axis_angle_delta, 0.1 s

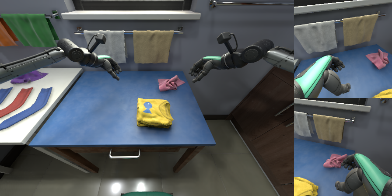R 609 -223 933, 4 50 -86, 100 -9 0, 52, tips 15 13 124, 21 80 125, 4 80 125, -12 81 121, -28 83 109. L 647 148 920, 4 -50 -87, -100 -9 1, 52, tips 15 -14 124, 21 -80 125, 4 -80 125, -12 -80 122, -28 -82 109. Base. Head 0 33. Camera 181 0 1219, 70 0 -71, 0 -100 0

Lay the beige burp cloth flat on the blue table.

right position: 0.1 0.0 -0.1; gripper: 5.2; thumb: 0.0 0.0 0.0; index: 0.0 0.0 0.0; middle: 0.0 0.0 0.0; ring: 0.0 0.0 0.0; little: 0.0 0.1 0.0
left position: 0.1 0.0 0.0; rotation: 0.68 0.39 -0.62 0.1; gripper: 5.2; thumb: 0.0 0.0 0.0; index: 0.0 0.0 0.0; middle: 0.0 0.0 0.0; ring: 0.0 0.0 0.0; little: 0.0 0.0 0.0
base: 1.2 -0.1 0.0
